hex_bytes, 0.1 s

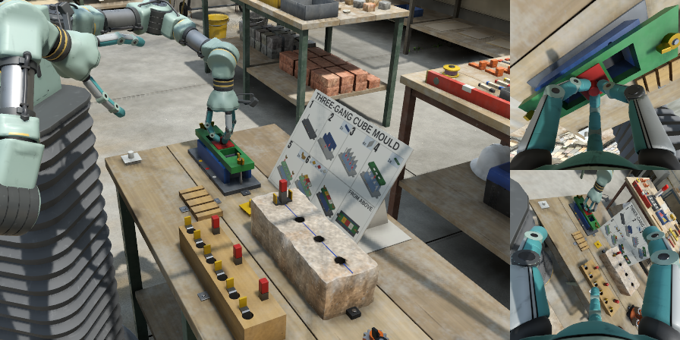R -279 365 1042, 38 58 72, 89 -2 -46, 142, tips 0 -82 147, 71 41 147, -71 41 147. L -93 723 1496, -2 99 -12, 43 -10 -90, 12, tips 0 12 146, 13 -8 146, -13 -8 146. Base. Camera 831, 0 49 87, 100 0 0

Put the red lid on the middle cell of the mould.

800800800800800800000800800800800800800800800800800800800800800800E7F80081C80D80E7F28017F07F2801800800800
